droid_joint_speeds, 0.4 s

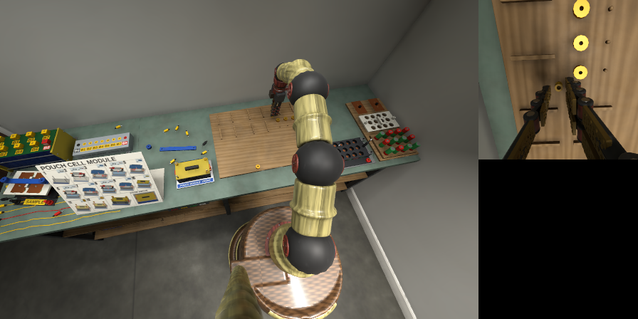R joints 8 53 21 52 0 53 -104, 794 -100 62, 0 0 -100, -99 -11 0, 25. Torso joints 272. Camera 45 184 943, 44 -4 -89, -9 -100 0

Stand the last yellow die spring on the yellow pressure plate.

[-0.01, 0.05, 0.01, -0.02, 0.00, -0.05, 0.01, 0.81, 0.000]
